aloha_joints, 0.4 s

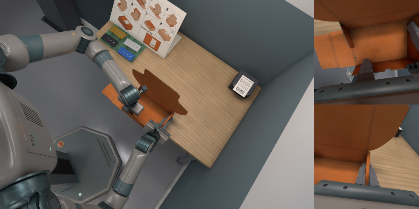R joints 8 18 -34 101 5 -44 17, 622 -81 889, 75 33 -58, 41 -91 1, 9. L joints 48 22 -81 107 51 -93 104, 456 42 900, 0 0 -100, 40 -91 0, 0. Torso joints 917. Base. Camera 344 -271 2099, 20 23 -95, 89 -45 8
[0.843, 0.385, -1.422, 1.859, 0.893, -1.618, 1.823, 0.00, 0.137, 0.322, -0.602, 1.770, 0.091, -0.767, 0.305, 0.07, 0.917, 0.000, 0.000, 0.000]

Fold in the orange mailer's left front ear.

[0.853, 0.380, -1.414, 1.875, 0.906, -1.637, 1.836, 0.00, 0.134, 0.313, -0.606, 1.709, 0.087, -0.712, 0.304, 0.04, 0.915, 0.000, 0.000, 0.000]
